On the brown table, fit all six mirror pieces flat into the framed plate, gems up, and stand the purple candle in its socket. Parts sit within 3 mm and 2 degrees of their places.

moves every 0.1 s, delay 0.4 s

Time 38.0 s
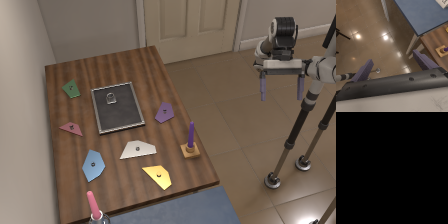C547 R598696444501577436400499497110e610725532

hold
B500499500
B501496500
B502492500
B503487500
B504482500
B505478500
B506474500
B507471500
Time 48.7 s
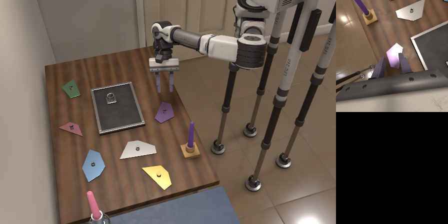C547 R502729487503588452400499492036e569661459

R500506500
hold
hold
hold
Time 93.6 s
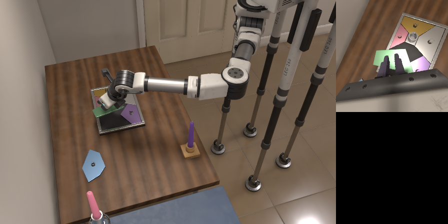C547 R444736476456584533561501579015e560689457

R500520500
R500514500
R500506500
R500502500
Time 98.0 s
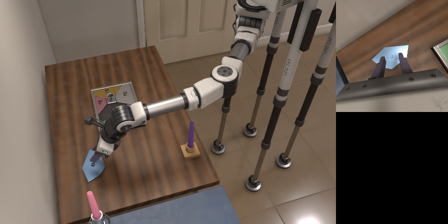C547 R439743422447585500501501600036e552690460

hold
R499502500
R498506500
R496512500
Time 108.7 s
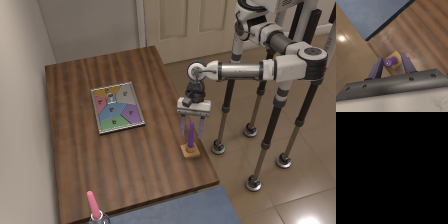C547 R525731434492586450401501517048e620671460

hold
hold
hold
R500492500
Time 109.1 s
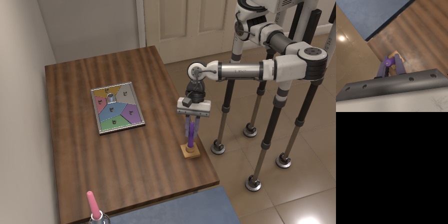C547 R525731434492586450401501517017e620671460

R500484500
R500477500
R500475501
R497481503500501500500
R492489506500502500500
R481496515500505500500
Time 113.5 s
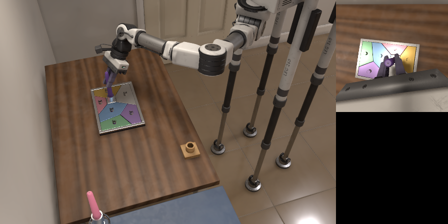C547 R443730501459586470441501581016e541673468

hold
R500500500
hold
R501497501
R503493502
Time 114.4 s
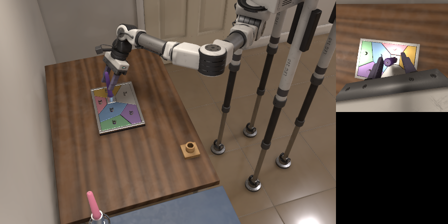C547 R443731501459586470441501581048e541673468

R545461520
R543466519
R534474515
R523483510
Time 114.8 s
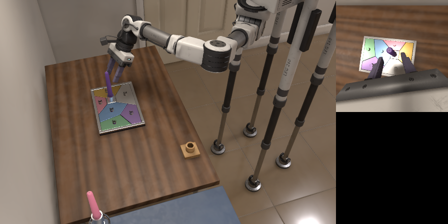C547 R450721505459586470441501581048e545667467

R513491505
hold
R501499501
hold
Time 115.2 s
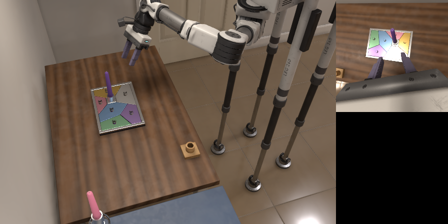C547 R466707512458586470441500581048e553658465

hold
hold
hold
hold
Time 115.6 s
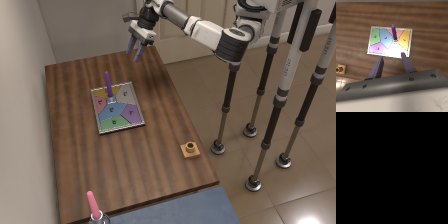C547 R469705514459586470441500581048e555657465

hold
hold
hold
hold
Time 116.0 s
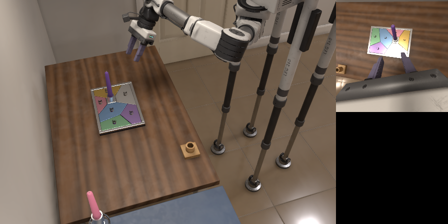C547 R469705514459586470441500581048e555657465

hold
hold
hold
hold
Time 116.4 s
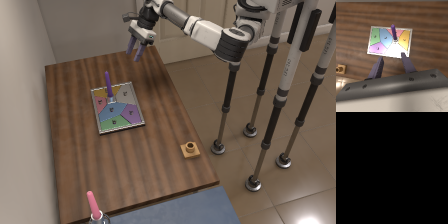C547 R469705514459586470441500581048e555657465

done
